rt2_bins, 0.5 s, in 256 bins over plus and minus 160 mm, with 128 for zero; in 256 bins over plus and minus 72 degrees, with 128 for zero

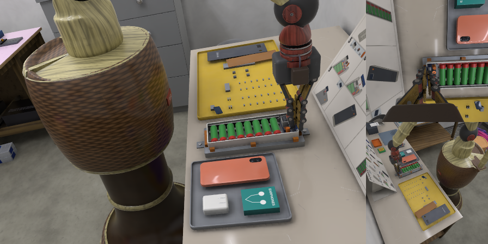R 540 -164 808, 0 0 -100, -100 -8 0, 1. Camera 435 -822 1314, -20 79 -58, 98 11 -19

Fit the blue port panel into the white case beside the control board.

0 131 127 138 128 128 128 255
